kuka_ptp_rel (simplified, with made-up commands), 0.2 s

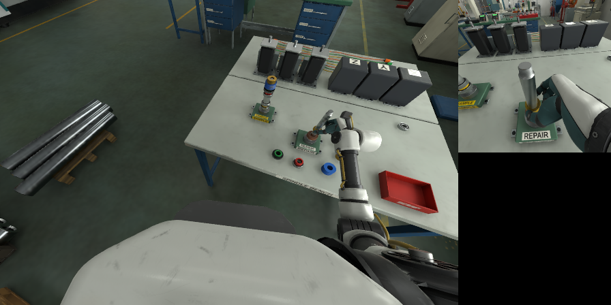R joints 13 29 91 34 -51 48, 571 -366 125, 37 53 -77, 82 -58 0, 19, tips 15 23 124, 15 70 125, 7 45 63, -10 43 56, -22 42 51. Torso joints 462. Base. Camera 58 3 698, 50 6 -86, 11 -99 0

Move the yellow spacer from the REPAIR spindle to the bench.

PTP_REL {A1 0.92, A2 1.94, A3 3.81, A4 0.30, A5 -4.02, A6 2.82}
GRIP(3.5)
